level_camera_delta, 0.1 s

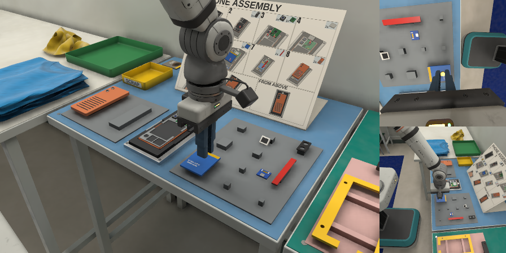R 24 384 510, 0 100 -1, -61 0 -79, 11. Base. Camera 450, -1 54 84, 100 2 0

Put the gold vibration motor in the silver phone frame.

R448501545501500501497 B500500500
